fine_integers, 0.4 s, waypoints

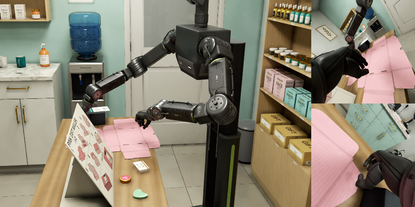R 608 -264 24, -15 1 -99, 98 -10 -15, 15, tips 14 20 90, 14 59 91, 5 37 63, -8 33 56, -18 33 50. L 357 56 122, 11 -34 -94, -33 88 -35, 7, tips 12 -29 104, 19 -49 105, 5 -49 105, -9 -34 56, -18 -33 50. Base. Camera 802 1561 768, -30 -90 -32, -95 31 1
60779,-26440,2441,-22444,-20326,1570,1538,1373,1978,9006,1418,5868,9109,530,3683,6276,-825,3348,5571,-1780,3268,4985,35734,5554,12209,-5407,29931,-5516,695,1204,-2940,10434,1949,-4898,10490,525,-4892,10515,-851,-3353,5569,-1823,-3270,5001,0,0,0

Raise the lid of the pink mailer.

60776,-26435,2432,-22438,-20324,1572,1553,1381,1985,9057,1393,5909,9079,531,3686,6287,-830,3327,5568,-1752,3240,5023,36644,-3314,5908,-736,28963,-6816,729,1211,-2902,10444,1950,-4919,10497,521,-4881,10464,-853,-3357,5583,-1802,-3261,5034,2,2,0
